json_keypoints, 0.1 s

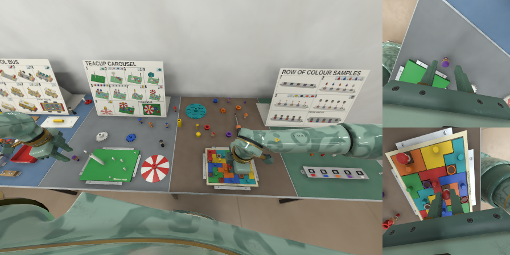R 348 -122 54, 0 -2 -100, -99 -16 0, 18. L 267 593 66, -1 0 -100, 87 49 -1, 40. Base. Camera 132 14 584, 59 11 -80, 19 -98 0
{"right": {"points": [347.8, -119.6, 174.5, 367.1, -118.7, 54.5, 329.2, -124.9, 54.5]}, "left": {"points": [268.6, 593.2, 185.7, 293.3, 608.0, 65.3, 240.5, 578.7, 66.1]}, "base": [0.0, 0.0, 0.000]}

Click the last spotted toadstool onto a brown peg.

{"right": {"points": [348.1, -119.5, 168.1, 358.5, -120.0, 48.1, 338.4, -123.3, 48.1]}, "left": {"points": [268.8, 592.9, 185.6, 293.4, 607.8, 65.3, 240.6, 578.5, 66.0]}}
